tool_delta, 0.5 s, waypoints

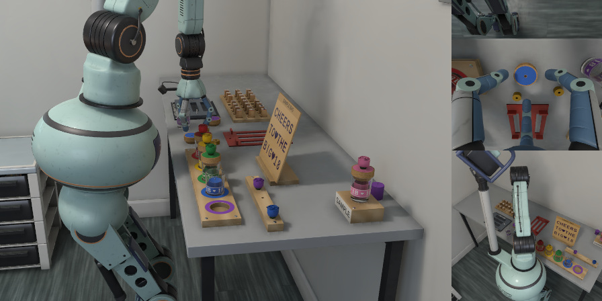R -106 530 1577, 0 100 -1, 36 0 93, 70, tips 0 -43 146, 37 22 147, -37 21 147. Base. Camera 594, 0 37 93, 100 -1 0

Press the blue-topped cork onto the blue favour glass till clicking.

R500500508499500500500t500500500i500500500m499501500 B500500500
